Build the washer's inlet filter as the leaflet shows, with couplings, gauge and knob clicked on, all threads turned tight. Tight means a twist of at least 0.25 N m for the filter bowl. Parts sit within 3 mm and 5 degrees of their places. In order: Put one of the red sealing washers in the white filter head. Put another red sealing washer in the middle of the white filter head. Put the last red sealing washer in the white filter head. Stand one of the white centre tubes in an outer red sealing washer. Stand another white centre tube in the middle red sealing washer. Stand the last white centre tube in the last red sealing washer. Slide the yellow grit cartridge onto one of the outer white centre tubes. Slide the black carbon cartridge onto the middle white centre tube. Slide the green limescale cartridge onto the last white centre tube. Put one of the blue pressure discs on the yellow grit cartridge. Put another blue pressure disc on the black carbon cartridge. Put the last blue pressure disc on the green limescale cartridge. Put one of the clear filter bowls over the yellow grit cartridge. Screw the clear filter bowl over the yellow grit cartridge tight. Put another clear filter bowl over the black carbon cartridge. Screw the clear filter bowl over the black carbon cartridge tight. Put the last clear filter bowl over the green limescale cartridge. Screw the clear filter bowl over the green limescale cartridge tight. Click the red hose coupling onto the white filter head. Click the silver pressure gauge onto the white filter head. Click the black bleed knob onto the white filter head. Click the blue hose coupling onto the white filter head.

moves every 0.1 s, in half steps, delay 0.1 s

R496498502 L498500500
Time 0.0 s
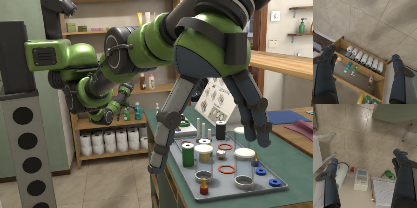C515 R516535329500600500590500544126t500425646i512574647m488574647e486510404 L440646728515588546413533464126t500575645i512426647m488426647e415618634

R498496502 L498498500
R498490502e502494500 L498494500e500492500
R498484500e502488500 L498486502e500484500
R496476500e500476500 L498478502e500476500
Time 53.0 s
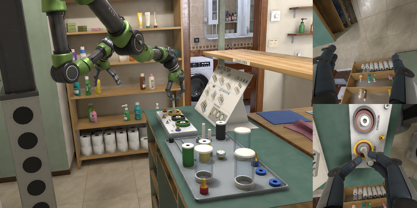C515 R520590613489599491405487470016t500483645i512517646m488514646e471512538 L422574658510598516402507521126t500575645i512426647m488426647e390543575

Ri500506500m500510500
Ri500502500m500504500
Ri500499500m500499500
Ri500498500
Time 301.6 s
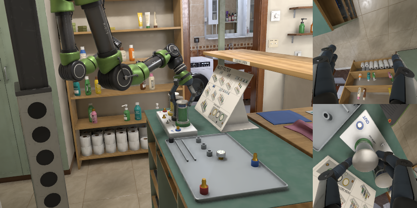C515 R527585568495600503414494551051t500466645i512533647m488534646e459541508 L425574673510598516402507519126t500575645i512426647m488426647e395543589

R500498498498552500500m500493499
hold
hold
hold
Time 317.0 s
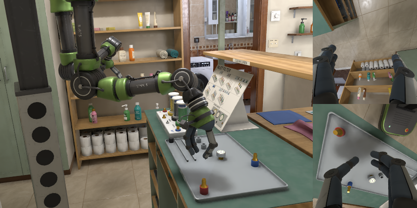C515 R531597457496600505432493573027t500477646i512521647m488521647e439543493 L426574672510598516402507519126t500575645i512426647m488426647e395543589

R503522402498502498500
R501516426
R500508454
hold
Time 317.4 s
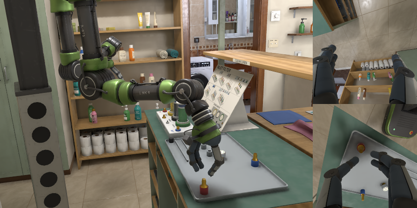C515 R531602437497600505433494574027t500477646i512521647m488521647e446543490 L426574672510598516402507519126t500575645i512426647m488426647e395543589

hold
hold
hold
hold
hold
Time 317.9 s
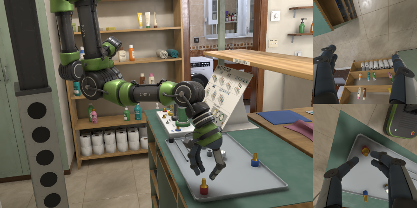C515 R531603434497600504434495575027t500477646i512521647m488521647e448543489 L426574672510598516402507519126t500575645i512426647m488426647e395543589

hold
R496500502
hold
hold
R498498500
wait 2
R498500498
R496504498
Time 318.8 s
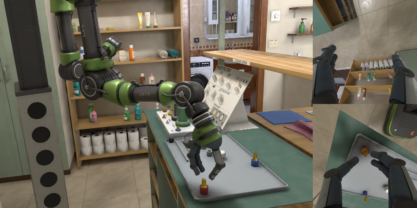C515 R531603435497600504434495575027t500477646i512521647m488521647e447543490 L426574672510598516402507519126t500575645i512426647m488426647e395543589

R496510500
R496512500
R496512500500502502500
R496512500
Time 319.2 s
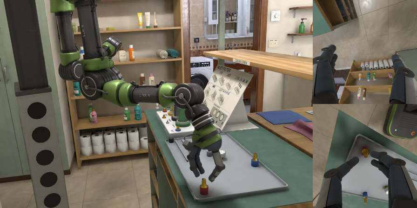C515 R531604434497600504434495575027t500477646i512521647m488521647e447543490 L426574672510598516402507519126t500575645i512426647m488426647e395543589

R496512500
R496512500
R496512500
R496512500
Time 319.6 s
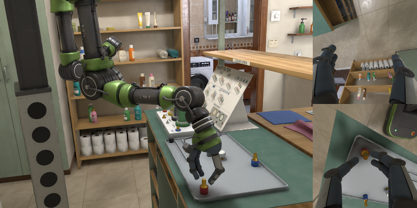C515 R531607434496600504434494575027t500477646i512521647m488521647e447543489 L426574672510598516402507519126t500575645i512426647m488426647e395543589

R498512500
R498512500
R498512498
R498514498
